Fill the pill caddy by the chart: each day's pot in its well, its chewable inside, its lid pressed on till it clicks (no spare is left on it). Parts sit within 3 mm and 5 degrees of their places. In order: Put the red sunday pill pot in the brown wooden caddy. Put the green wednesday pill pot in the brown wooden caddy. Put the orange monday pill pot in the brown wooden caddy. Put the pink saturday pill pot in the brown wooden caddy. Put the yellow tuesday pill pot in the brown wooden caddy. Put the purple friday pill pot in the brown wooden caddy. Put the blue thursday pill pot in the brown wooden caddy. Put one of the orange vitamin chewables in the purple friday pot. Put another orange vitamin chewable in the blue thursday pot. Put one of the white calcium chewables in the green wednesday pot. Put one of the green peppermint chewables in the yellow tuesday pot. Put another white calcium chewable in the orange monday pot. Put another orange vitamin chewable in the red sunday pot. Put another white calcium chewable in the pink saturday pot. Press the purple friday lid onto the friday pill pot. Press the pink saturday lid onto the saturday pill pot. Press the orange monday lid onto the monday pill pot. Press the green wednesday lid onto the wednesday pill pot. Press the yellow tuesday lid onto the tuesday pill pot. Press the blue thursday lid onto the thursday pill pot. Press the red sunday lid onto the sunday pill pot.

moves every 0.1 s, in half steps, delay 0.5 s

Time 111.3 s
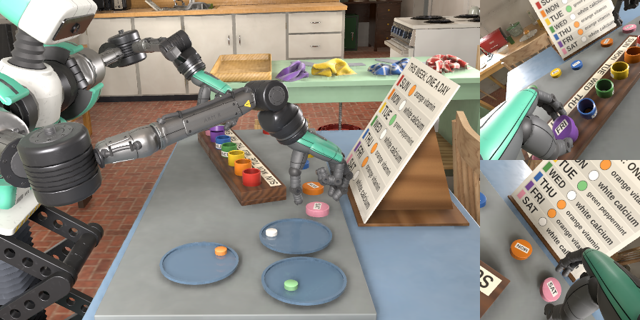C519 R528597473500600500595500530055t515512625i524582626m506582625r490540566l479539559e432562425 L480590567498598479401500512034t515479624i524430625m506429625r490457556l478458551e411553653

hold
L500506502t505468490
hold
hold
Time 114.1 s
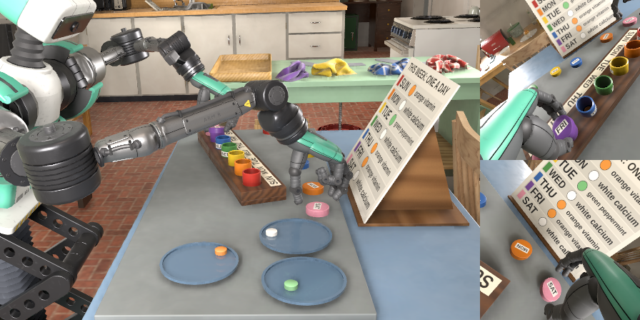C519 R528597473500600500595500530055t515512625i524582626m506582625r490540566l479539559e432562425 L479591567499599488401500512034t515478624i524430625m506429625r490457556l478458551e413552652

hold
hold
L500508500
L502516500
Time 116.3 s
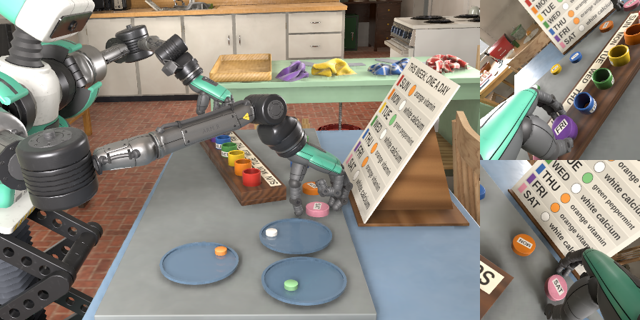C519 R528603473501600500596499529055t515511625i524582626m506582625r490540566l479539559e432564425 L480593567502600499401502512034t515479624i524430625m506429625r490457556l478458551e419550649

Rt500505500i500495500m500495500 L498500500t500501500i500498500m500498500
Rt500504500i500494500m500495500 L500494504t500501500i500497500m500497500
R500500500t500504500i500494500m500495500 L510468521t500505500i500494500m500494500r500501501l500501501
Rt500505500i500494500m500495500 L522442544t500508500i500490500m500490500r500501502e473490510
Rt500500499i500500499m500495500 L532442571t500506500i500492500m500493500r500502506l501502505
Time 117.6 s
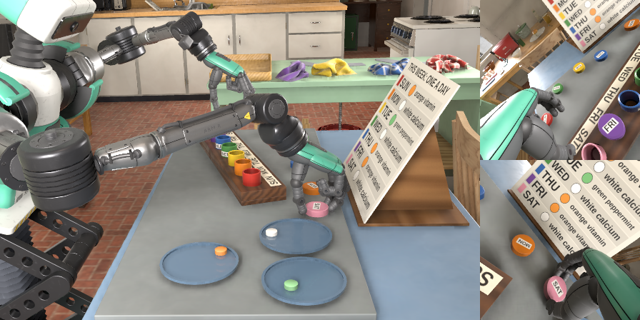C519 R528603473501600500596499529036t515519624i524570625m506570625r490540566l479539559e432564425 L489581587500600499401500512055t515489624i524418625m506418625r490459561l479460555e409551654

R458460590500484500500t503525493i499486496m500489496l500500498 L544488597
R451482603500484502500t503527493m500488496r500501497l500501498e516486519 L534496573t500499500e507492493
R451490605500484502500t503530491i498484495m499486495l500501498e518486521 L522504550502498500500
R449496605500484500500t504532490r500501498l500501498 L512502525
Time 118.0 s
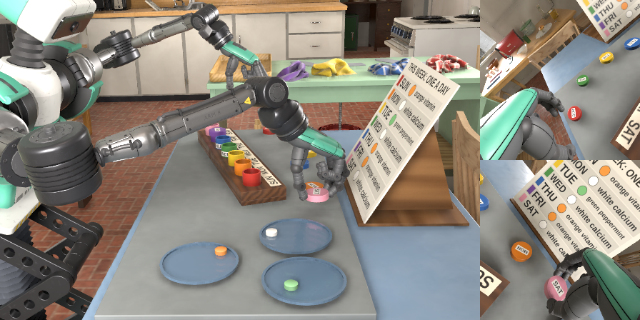C519 R528593475501600500594499534035t515520624i524570626m506570625r490540562l479540556e432562426 L499578608500600499401500512055t515489624i524418625m506418625r490460565l478461559e406554655

R451496605500484500500
R451494605502486500500r499501499l500501499
R449498605502486502500
R449498605500484500500e526488546
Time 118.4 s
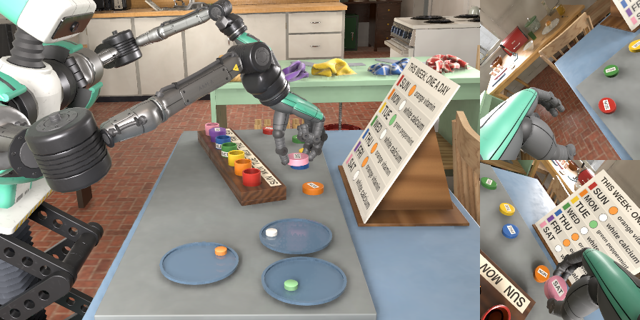C519 R520584492501600501590499544035t514520624i525569625m506570625r490540559l479540553e435558429 L508576628499600499401500512055t515489624i524418625m506418625r490460566l478461559e407553655

R451498605500484500500i497484495r500501499e527486552
R451496605500484500500e525488556
R451496605502484500500e525492562
R451496605502484500500e524490564 L498500500
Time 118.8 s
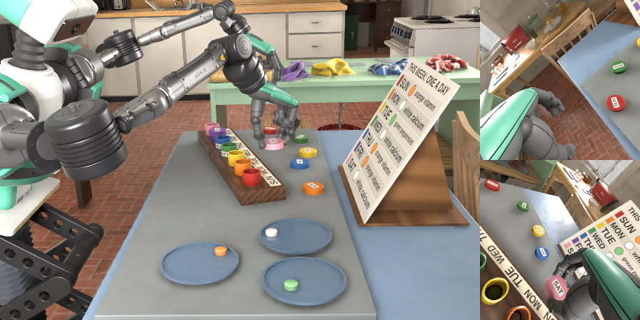C519 R510583514501600500584499554034t515521624i524569625m505570625r490541557l478541552e440557435 L510576631500600500401500512055t515488624i524418625m506418625r490460566l478461559e408553654

R451498603500484500500
R451496605500486500500
R451496605502486500500
R450498601502484500500
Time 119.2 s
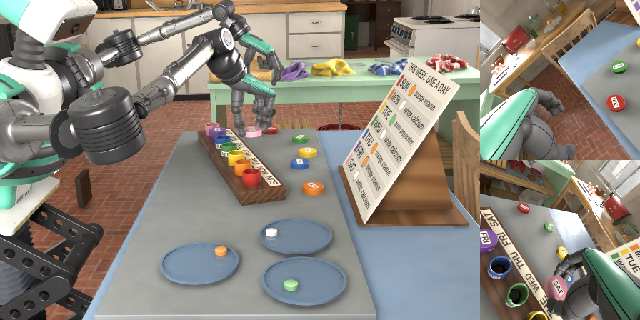C519 R499583536500600500578500563034t515521624i524570625m505570625r490542556l478542551e445554446 L510576631500600500401500512055t515488624i524418625m506418625r490460566l478461559e408553655

R454500594500484500500e505490576
R464506573500488500500
R476510550502492500500
R490508523
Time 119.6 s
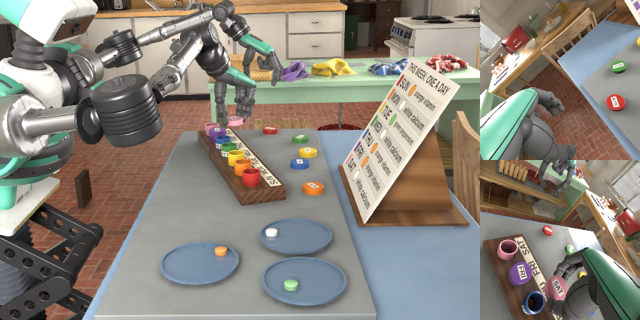C519 R489582558500600500570500571034t515521624i523570625m505570625r490542556l478542551e450552460 L510576631500600500401500512055t515488624i524418625m506418625r490460566l478461559e408553655

hold
hold
hold
R494516503509500511500
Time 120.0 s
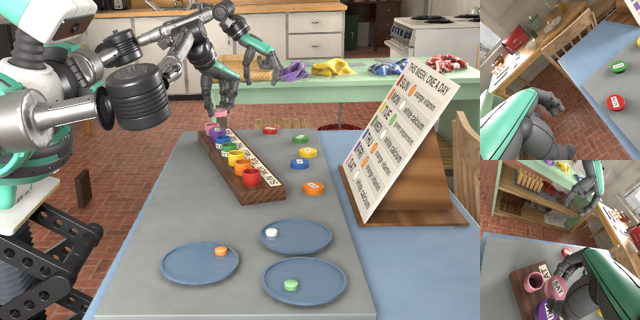C519 R480582577500600500562500578034t515521624i523570625m505570625r490542556l478542551e451551476 L509576631500600500401500512055t515488624i524418625m506418625r490460566l478461559e408553655

R490532503516500523500t502531490r500501499
R494534501516500525500
R500520500514500519500
R498510502509500511500
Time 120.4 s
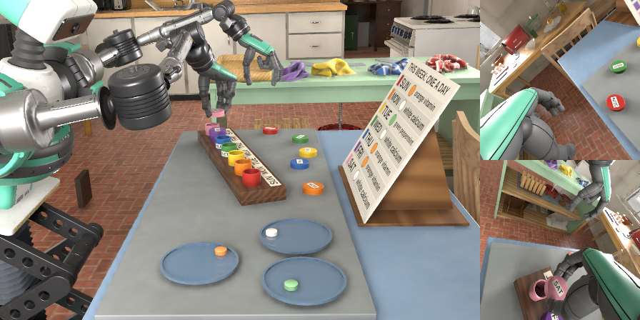C519 R479583580500600501561499579034t515521624i523570625m505570625r490542556l478542551e451552478 L509576631500600500401500512055t515488624i524418625m506418625r490460566l478461559e408553655

R494504503
R492500505
R494500505498500498500
R494502503493500491500
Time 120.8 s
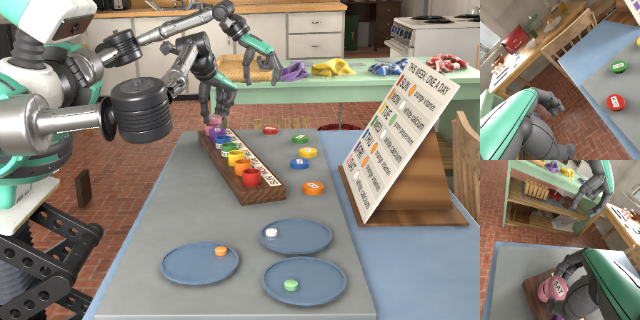C519 R478588581488599509561500579034t515521624i523570625m505570625r490543556l478542551e452558476 L509576631500600500401500512055t515488624i524418625m506418625r490460566l478461559e408553655

R494504503488500483500
R494506503484500477500
R496508502482500477500e498470518
R500504500487500485500e497476512
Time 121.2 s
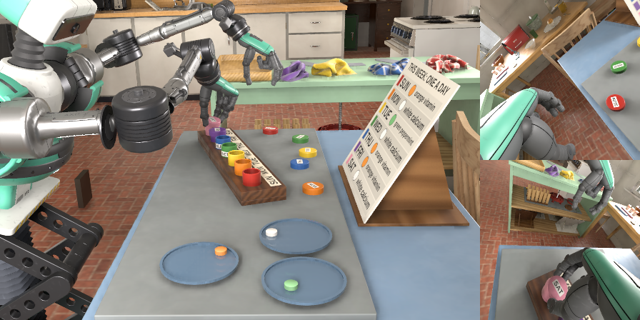C519 R477590582483598513561500579034t514521624i523570625m505570625r490543556l478542551e452561475 L509576631500600500401500512055t515488624i524418625m506418625r490460566l478461559e408553655

R500502500
R500498500500500498500
hold
hold
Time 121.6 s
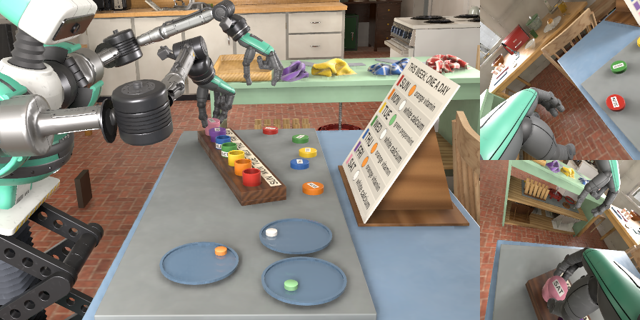C519 R476591582493600506561500579034t514521624i523569625m505570625r490543556l478542551e452557477 L509576631500600500401500512055t515488624i524418625m506418625r490460566l478461559e408553655

R500502502
R500504504
R500508502
R500512498
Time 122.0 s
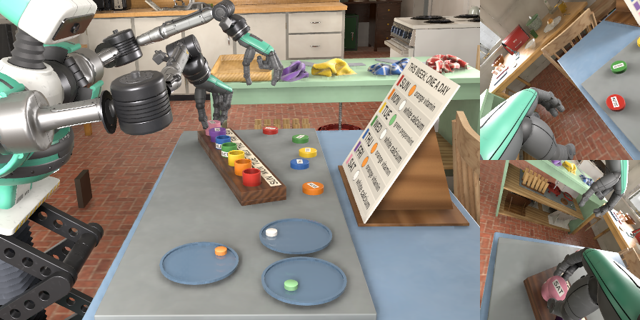C519 R476591582500600500561500579034t514521624i523569625m505570625r490543556l478542551e452554479 L509576631500600500401500512055t515488624i524418625m506418625r490460566l478461559e408553655

R500514498
R500518500
hold
hold
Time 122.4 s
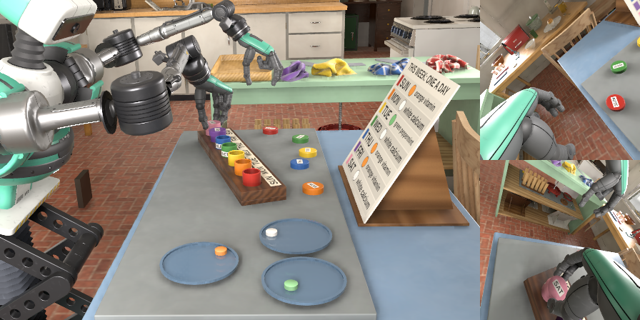C519 R476592583500600500561500579034t514521624i523569625m505570625r490543556l478542551e452555479 L509576631500600500401500512055t515488624i524418625m506418625r490460566l478461559e408553655

hold
R500506500t502517496i499492498m501493498
R500500500t500501500i500500501m500499500
R500498500t500499500i500501500m500501500
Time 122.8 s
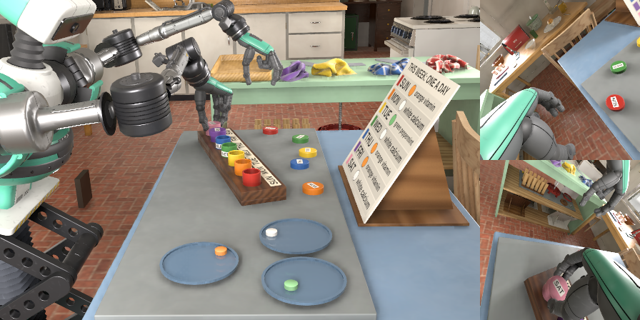C519 R476593582501600501561499579034t514521624i523569625m505570625r490543556l478542551e452555479 L509576631500600500401500512055t515488624i524418625m506418625r490460566l478461559e408553655

Rt500499500i500501500m499502500
Rt500499500i500502500m500502500
R502496496t500498500i500503500m500503500
R514476477500508500500t501493500i500510500m501508500r500498504l500499501
R530456451500516500500m501509500l501498505
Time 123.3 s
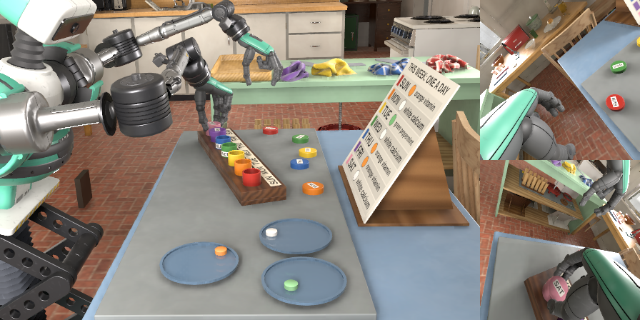C519 R477593582500600500561499579036t513519624i523569625m506570625r490543556l478542551e452555479 L509576631500600500401500512055t515488624i524418625m506418625r490460566l478461559e408553655

R546460426500520500500t501496500i500507500r500498507l500499504e497482446
R557480411500520500500t501499500l500499503e494488434
R560494404500520500500r500500502l500500502
R560498404500520500500r500500502
